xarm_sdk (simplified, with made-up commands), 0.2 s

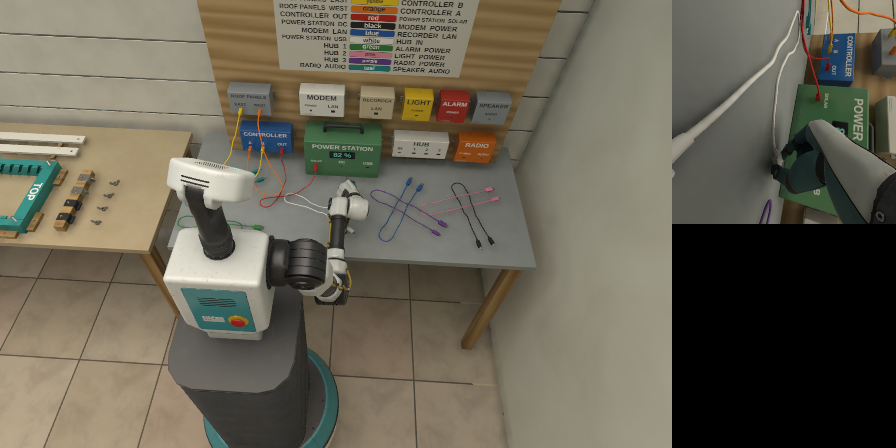R 609 -302 836, 65 -43 -63, 57 82 3, 2, tips 19 37 124, 15 64 127, 7 45 63, -10 43 56, -22 42 51. Base. Camera -543 -276 2168, 60 2 -80, 6 -100 1
arm.set_servo_cartesian([609.0, -301.7, 835.8, 177.5, 51.0, 143.1])
arm.set_gripper_position(18)
arm.move_thumb(19.5, 37.2, 123.7)
arm.move_index(14.9, 63.8, 126.7)
arm.move_middle(6.9, 44.7, 62.8)
arm.move_ring(-10.1, 43.2, 56.1)
arm.move_little(-22.2, 41.9, 51.1)
base.move(0.0, 0.0, 0.0)

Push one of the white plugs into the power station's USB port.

arm.set_servo_cartesian([609.0, -301.8, 835.3, 177.5, 50.9, 143.1])
arm.set_gripper_position(0)
arm.move_thumb(18.9, 42.1, 122.2)
arm.move_index(16.3, 55.4, 124.8)
arm.move_middle(6.0, 44.7, 63.8)
arm.move_ring(-10.1, 42.2, 57.1)
arm.move_little(-21.2, 40.9, 52.1)
base.move(-0.1, 0.1, 0.0)
